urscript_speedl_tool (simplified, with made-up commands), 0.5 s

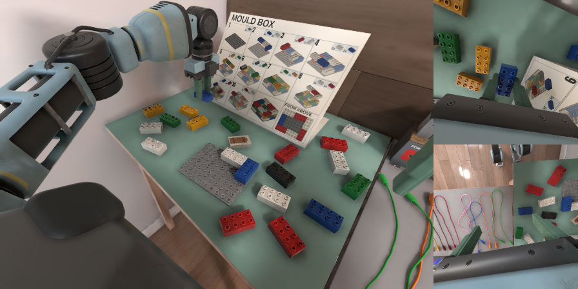R 251 165 79, 0 100 0, -82 0 57, 110. L -46 314 580, -2 100 0, 63 1 77, 31. Base. Head 35 44. Camera 374, 0 69 72, 100 0 0

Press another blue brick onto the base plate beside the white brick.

right: speedl(in_tool([0.000, 0.000, 0.000, 0.00, 0.00, 0.00]), a=5)
right: rq_move(0)
left: speedl(in_tool([-0.146, -0.134, -0.018, -0.01, -0.01, -0.03]), a=5)
left: rq_move(254)
set_base([0.000, 0.000, 0.000])
set_head([0.00, 0.00])
